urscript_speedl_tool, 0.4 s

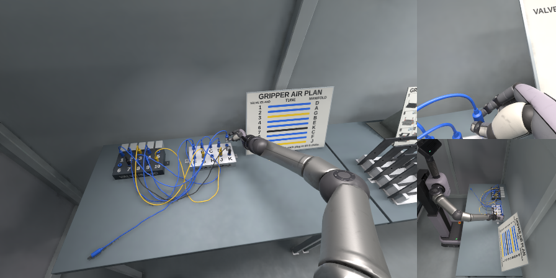R 93 577 571, -78 57 27, 34 0 94, 3, tips 13 29 105, 13 51 106, 5 37 55, -8 36 49. Base. Camera 680, 0 72 70, 100 0 0

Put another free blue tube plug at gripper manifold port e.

speedl(in_tool([0.000, 0.002, -0.001, 0.00, 0.05, 0.00]), a=5)
rq_move(255)
set_thumb([0.000, -0.002, 0.000])
set_index([0.000, 0.002, 0.001])
set_middle([0.000, 0.000, 0.000])
set_ring([0.000, 0.000, 0.000])
set_base([0.000, 0.000, 0.000])
